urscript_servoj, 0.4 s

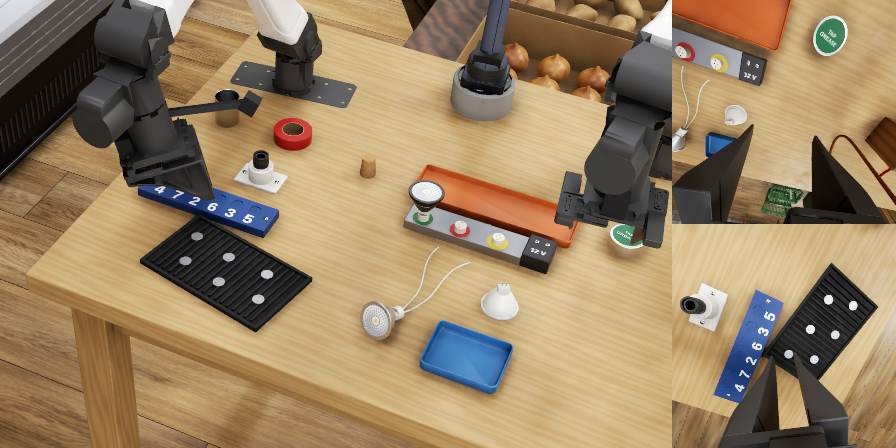R joints -11 33 73 76 75 49, 444 -298 85, 0 26 -97, 87 48 13, 25. L joints 13 21 78 77 90 12, 389 216 125, 7 -2 -100, 1 100 -2, 75. Camera 1507 140 1054, -72 -18 -67, -28 96 6
servoj([-0.1923, 0.5822, 1.2758, 1.3340, 1.3142, 0.8538]) # right
rq_move(169) # right
servoj([0.2234, 0.3626, 1.3682, 1.3396, 1.5709, 0.2165]) # left
rq_move(0) # left

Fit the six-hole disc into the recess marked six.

servoj([-0.2415, 0.5599, 1.4220, 1.1977, 1.2229, 1.1857]) # right
